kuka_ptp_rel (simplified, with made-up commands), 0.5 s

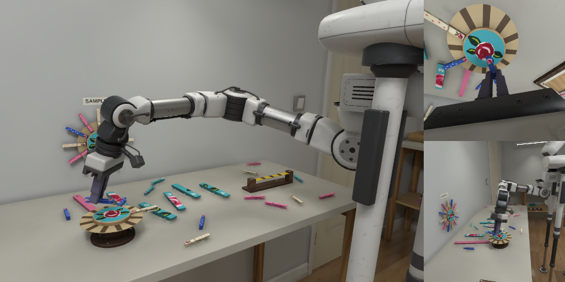R joints -18 103 -94 83 -89 76 -126, 576 555 109, 18 24 -95, -74 67 3, 9. Torso joints 623. Base. Camera -153 702 398, 81 -55 -20, -55 -83 2

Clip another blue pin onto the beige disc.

PTP_REL {A1 -11.80, A2 -5.66, A3 -1.21, A4 -25.61, A5 0.33, A6 -2.36, A7 -22.64}
GRIP(0.0)
